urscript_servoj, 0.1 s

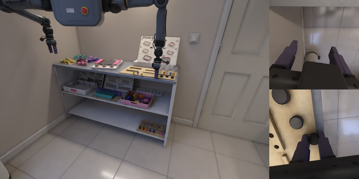R joints 61 106 -144 101 -8 -3 6, -4 -597 842, 0 0 -100, -95 33 0, 25. L joints 88 89 -112 121 -69 -12 87, 301 450 991, 0 0 -100, -53 -85 0, 76. Torso joints 713. Base. Camera -1108 -375 1239, 90 -2 -44, -2 -100 1
servoj([1.0602, 1.8505, -2.5082, 1.7615, -0.1429, -0.0529, 0.1133]) # right
rq_move(188) # right
servoj([1.5352, 1.5572, -1.9553, 2.1050, -1.2034, -0.2112, 1.5181]) # left
rq_move(48) # left
set_torso([0.713])
set_base([0.000, 0.000, 0.0000])

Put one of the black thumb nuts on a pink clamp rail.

servoj([1.0477, 1.8595, -2.4897, 1.7687, -0.1501, -0.0527, 0.1093]) # right
rq_move(255) # right
servoj([1.5309, 1.5542, -1.9593, 2.1017, -1.1953, -0.2140, 1.5164]) # left
set_torso([0.715])
set_base([0.000, 0.000, 0.0001])
